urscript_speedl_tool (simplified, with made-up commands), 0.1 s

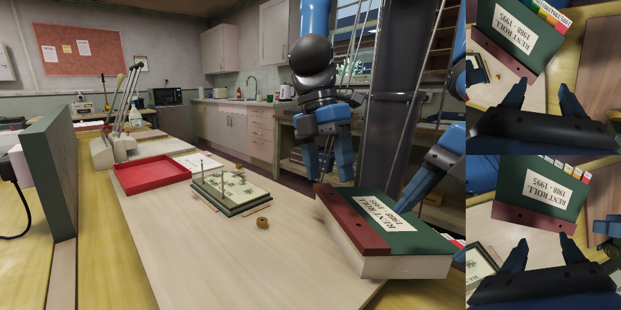R 176 164 380, 14 95 -26, 45 -30 -84, 63. L 247 176 232, -20 94 26, 35 32 -88, 63. Base. Camera 321, -1 30 95, 100 3 0

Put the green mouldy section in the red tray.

right: speedl(in_tool([-0.084, 0.020, 0.000, 0.28, 0.06, -0.31]), a=5)
right: rq_move(84)
left: speedl(in_tool([-0.023, 0.026, -0.042, -0.39, 0.06, -0.59]), a=5)
left: rq_move(84)
set_base([0.000, 0.000, 0.00])
